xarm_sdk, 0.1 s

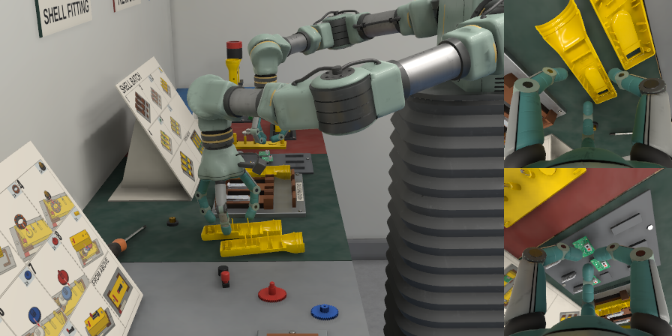R 502 -288 48, 0 0 -100, -50 87 0, 20, tips 0 -18 133, 16 9 133, -15 9 133. L 565 214 35, -9 0 -100, 3 100 0, 70, tips 0 43 146, 37 -21 147, -37 -21 147. Base. Camera 457 1388 519, 5 -95 -31, -100 -4 -3
right.set_servo_cartesian([501.6, -288.2, 47.9, -179.8, 0.0, -150.2])
right.set_gripper_position(118)
right.move_thumb(0.0, -17.9, 132.9)
right.move_index(15.5, 8.8, 132.9)
right.move_middle(-15.5, 9.0, 132.7)
left.set_servo_cartesian([565.1, 213.6, 35.3, -180.0, -5.3, 178.0])
left.set_gripper_position(419)
left.move_thumb(0.0, 42.9, 146.4)
left.move_index(37.4, -21.4, 146.6)
left.move_middle(-37.3, -21.4, 146.9)
base.move(0.0, 0.0, 0.0)

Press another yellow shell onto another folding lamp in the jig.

right.set_servo_cartesian([501.4, -288.2, 48.0, -179.9, 0.0, -150.2])
right.set_gripper_position(117)
right.move_thumb(0.0, -18.1, 132.3)
right.move_index(15.6, 8.8, 133.0)
right.move_middle(-15.4, 8.9, 132.8)
left.set_servo_cartesian([564.9, 213.2, 21.9, -180.0, -5.2, 177.9])
left.set_gripper_position(421)
left.move_thumb(0.0, 43.3, 146.6)
left.move_index(37.7, -21.3, 146.8)
left.move_middle(-38.1, -22.0, 146.7)
base.move(0.0, -0.1, 0.0)
